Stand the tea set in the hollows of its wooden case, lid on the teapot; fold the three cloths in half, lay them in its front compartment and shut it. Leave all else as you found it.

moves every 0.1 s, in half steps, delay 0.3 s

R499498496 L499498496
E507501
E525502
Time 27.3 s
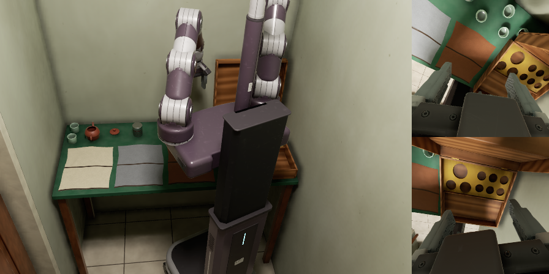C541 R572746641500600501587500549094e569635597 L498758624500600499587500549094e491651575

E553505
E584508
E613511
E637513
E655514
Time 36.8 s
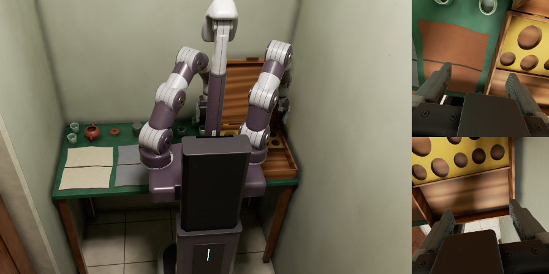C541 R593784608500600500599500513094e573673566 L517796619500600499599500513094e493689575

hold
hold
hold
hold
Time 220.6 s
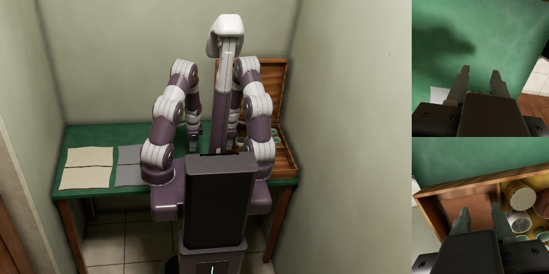C541 R539814593501600501487500599037e547692569 L497815587501600500513500401037e488694559

R403500485 L403500487
R401500486e467508489 L403500489e434496507
R403500489501500504500e445514486 L403500487e463498505
R403500487e469506494 L403500487500500502503e433500501
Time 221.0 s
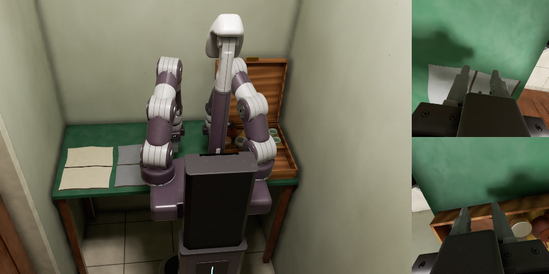C541 R519814591501600501487500599037e534694566 L477815585502600500513499401037e475692560

R403500487e446522482 L403500489e430506492
R403500487e448526483 L403500489500500502500e433508489
R403500487e448528483 L403500489e435508487
R405500487500500502503e452530483 L403500487e435508487
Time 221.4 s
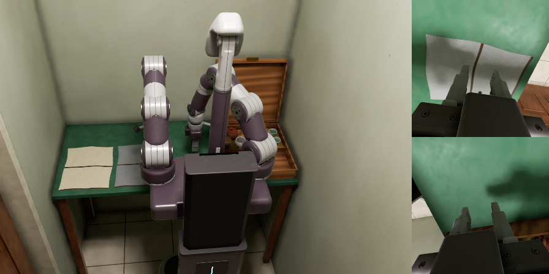C541 R498814588499600501487499599037e523696562 L456816583502600500513499401040e461692560

R405500487e452534483 L403500487e435510485
R405500489e456536486 L405500489e440512484
R415500490e459536488 L413498490e448512485
R427500490 L427498490e456512486
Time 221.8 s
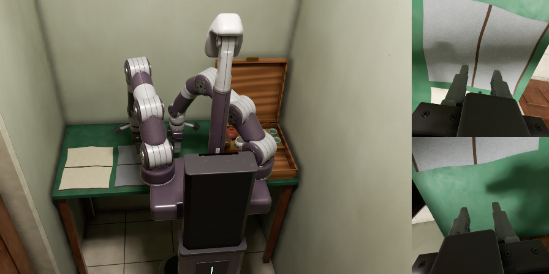C541 R478815586500600501487499599040e512702558 L436816580502600500513499401040e446693558

R448498493502500502500 L448498493e469510492
R468498496 L468498496e480508495
L484498498e492504499
R498498498 Le496504501
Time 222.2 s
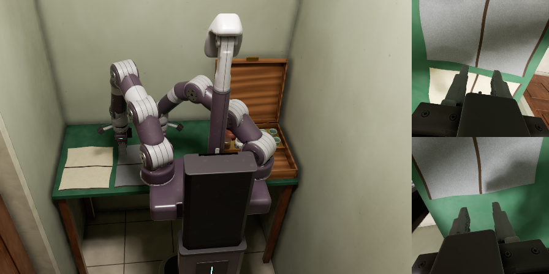C541 R461815584499600501487499599040e504709555 L419816579502600500513500401040e435695554

R502498498
hold
hold
hold
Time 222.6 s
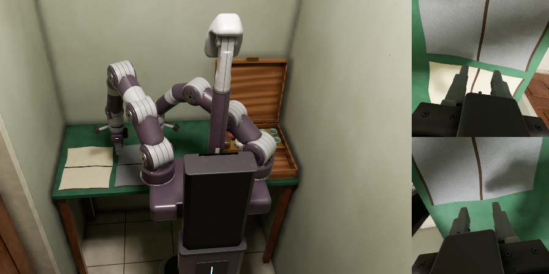C541 R458815583499600501487499599040e502711555 L416816578501600500513500401040e433696553

R504498499 L504496501
R506498501 L506496501
hold
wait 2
R500504498 L502504498
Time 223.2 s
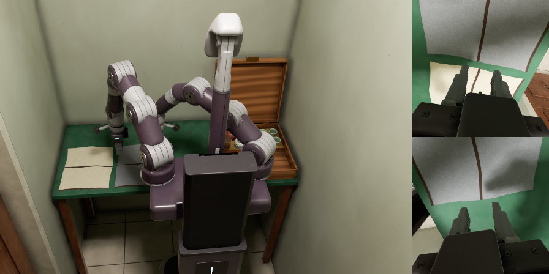C541 R458815584499600501487499599040e502711555 L416816579501600500513500401040e433695553

R502512498 L502512498
R503526496 L502524498
R502536498 L502534498
R502546498 L504544499
R502552498 L504550499
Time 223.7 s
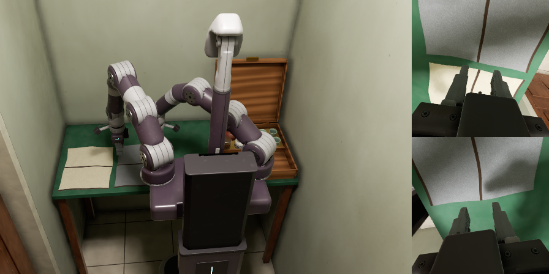C541 R458816584499600501487499599040e502712555 L416818579501600500513500401040e433696554

R505554497 L504552499
R502552498 L504552499
R502548498500500500500 L502548498500500502500
R502542498 L502540498
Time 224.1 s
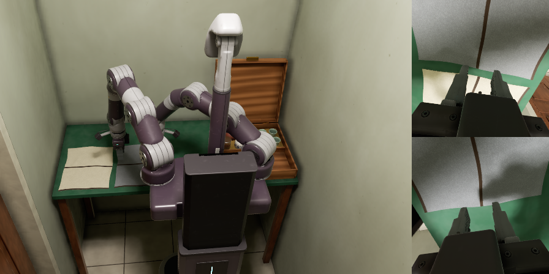C541 R458826584499600501487499599040e499719556 L417827579501600499513499401040e430704558

R502530498 L502528498
R502516498 L502516498
R502504498
hold
